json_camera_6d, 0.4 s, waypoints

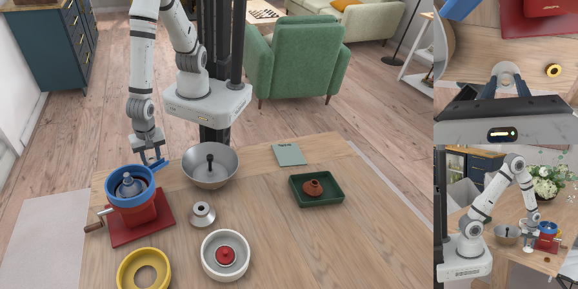R -236 56 972, 0 75 66, -90 29 -33, 40. Base. Camera 756, 0 -75 -66
{"arm": {"position": [-0.236, 0.056, 0.972], "rotation": [0.438, 0.593, -0.676, -0.899, 0.289, -0.330], "gripper": 0.040}, "base": [0.000, 0.000, 0.000]}

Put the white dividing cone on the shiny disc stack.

{"arm": {"position": [-0.240, -0.010, 0.850], "rotation": [0.438, 0.593, -0.676, -0.899, 0.289, -0.330], "gripper": 0.037}, "base": [0.000, 0.000, 0.000]}
